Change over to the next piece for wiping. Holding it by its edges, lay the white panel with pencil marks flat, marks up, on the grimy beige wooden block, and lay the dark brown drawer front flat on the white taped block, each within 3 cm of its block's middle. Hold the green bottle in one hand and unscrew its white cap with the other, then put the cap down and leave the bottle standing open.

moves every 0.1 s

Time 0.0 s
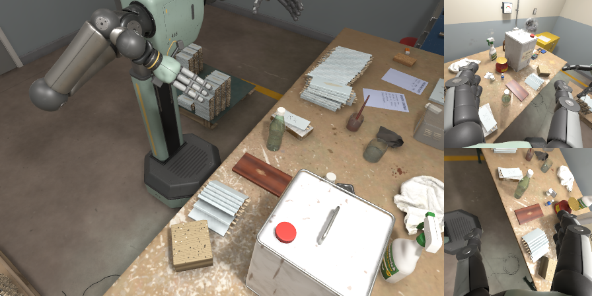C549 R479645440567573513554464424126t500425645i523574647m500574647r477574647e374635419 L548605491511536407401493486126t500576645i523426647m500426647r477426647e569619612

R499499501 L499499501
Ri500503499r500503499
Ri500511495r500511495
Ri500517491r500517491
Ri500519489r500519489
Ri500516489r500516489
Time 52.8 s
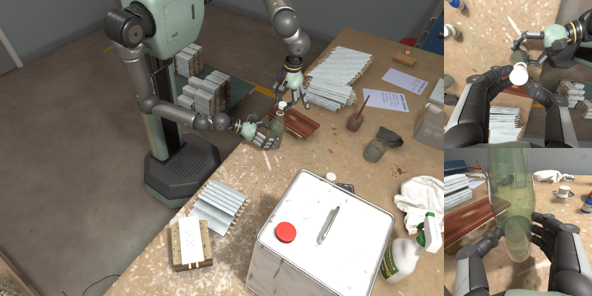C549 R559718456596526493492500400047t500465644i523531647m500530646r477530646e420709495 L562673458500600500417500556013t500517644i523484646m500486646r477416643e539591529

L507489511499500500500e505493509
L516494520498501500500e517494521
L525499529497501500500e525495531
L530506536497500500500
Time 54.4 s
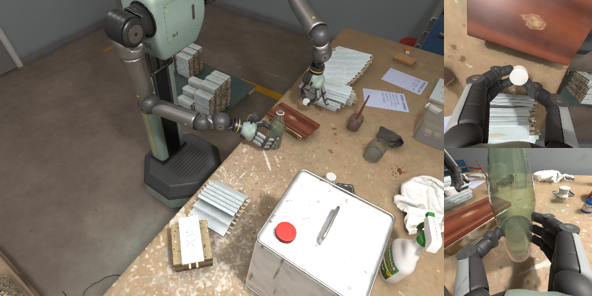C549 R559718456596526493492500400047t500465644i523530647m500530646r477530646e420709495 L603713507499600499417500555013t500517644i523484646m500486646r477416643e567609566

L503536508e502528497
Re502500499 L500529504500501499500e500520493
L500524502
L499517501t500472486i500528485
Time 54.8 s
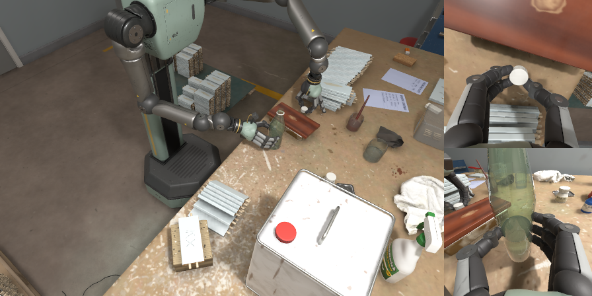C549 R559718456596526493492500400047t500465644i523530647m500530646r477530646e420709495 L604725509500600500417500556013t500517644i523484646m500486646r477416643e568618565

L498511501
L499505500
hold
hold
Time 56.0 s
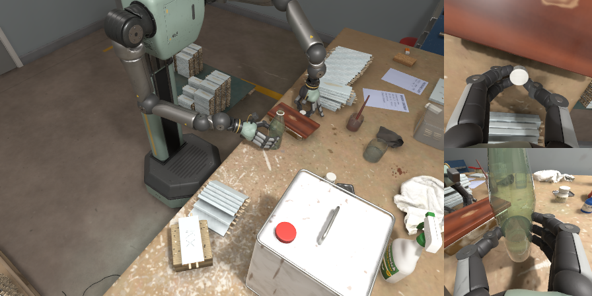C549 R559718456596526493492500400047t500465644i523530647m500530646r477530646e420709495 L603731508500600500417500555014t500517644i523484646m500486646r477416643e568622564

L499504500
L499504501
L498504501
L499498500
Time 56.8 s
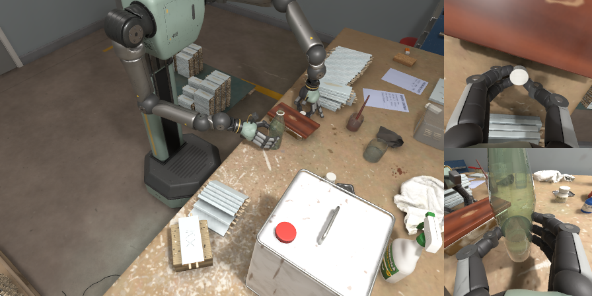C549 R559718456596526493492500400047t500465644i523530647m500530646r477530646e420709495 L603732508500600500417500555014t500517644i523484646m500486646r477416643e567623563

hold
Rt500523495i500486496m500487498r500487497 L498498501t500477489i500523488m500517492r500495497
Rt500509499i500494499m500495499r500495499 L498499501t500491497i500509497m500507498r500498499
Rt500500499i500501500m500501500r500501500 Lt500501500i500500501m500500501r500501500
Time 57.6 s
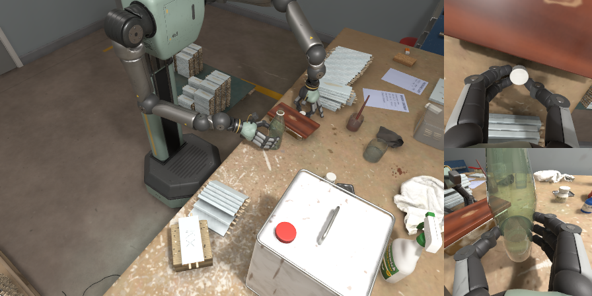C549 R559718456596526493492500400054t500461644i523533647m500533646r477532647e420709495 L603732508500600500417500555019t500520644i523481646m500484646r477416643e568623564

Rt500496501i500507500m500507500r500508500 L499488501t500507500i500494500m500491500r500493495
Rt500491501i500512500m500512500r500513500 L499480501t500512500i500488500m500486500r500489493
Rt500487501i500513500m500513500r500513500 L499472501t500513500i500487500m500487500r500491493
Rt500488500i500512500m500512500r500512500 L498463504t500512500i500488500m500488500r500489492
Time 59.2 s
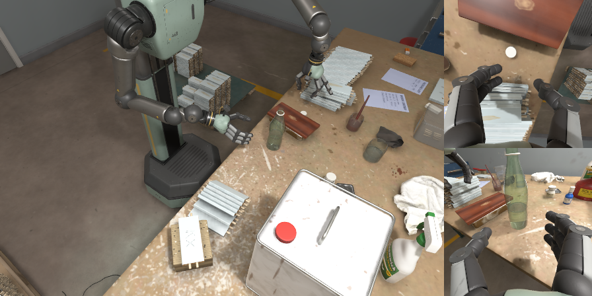C549 R530710459596526493492500400095t500443645i523555647m500555647r477556647e395706501 L602704515500600500417500556055t500537644i523465646m500464646r477397629e569606576

hold
hold
R499500500
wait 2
R498500500
R498500499 L499499499
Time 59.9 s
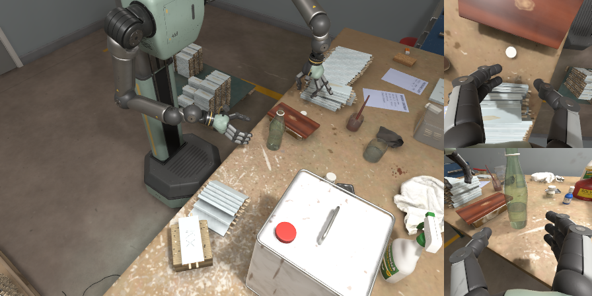C549 R530710459596526493492500400095t500443645i523555647m500555647r477556647e394706500 L602704515500600500417500556055t500537644i523465646m500464646r477397629e569606576

hold
L498499500
hold
hold
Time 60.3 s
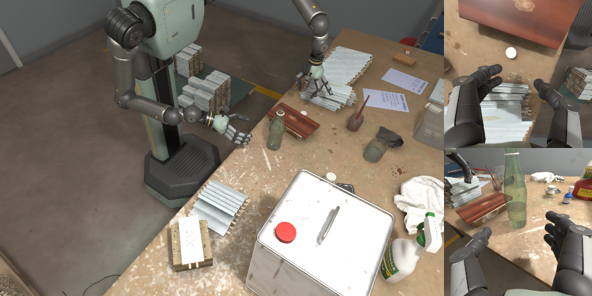C549 R530710458596526493492500400095t500443645i523555647m500555647r477556647e394706500 L602704515500600500417500556055t500537644i523465646m500464646r477397629e569606576

hold
hold
hold
hold
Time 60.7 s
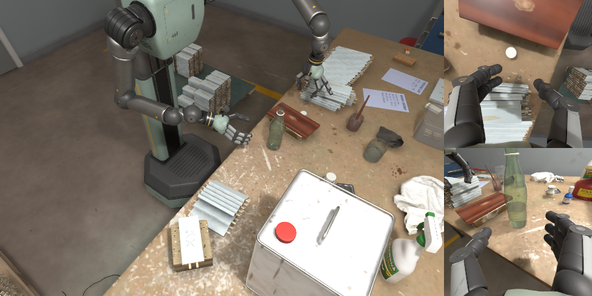C549 R530710458596526493492500400095t500443645i523555647m500555647r477556647e394706500 L602704515500600500417500556055t500537644i523465646m500464646r477397629e569606576

hold
hold
hold
hold
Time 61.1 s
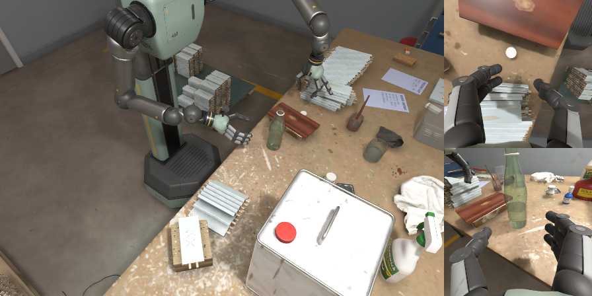C549 R530710458596526493492500400095t500443645i523555647m500555647r477556647e394706500 L602704515500600500417500556055t500537644i523465646m500464646r477397629e569606576

done
